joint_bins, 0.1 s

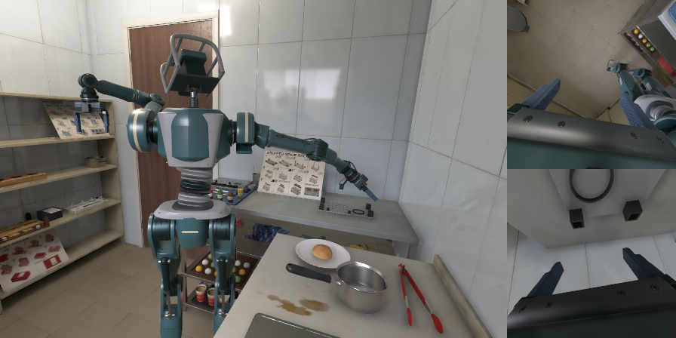R joints -36 77 17 51 40 -57 -93, 157 -891 121, -25 -71 -66, 95 -30 -4, 110. L joints 110 0 58 122 55 104 48, 154 472 425, 0 0 -100, 0 -100 0, 110. Torso joints 480. Base. Camera -1039 -165 519, 97 -8 -22, -8 -100 3

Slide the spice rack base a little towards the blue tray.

126 127 133 127 131 126 127 255 128 128 128 128 128 128 128 255 128 128 128 128
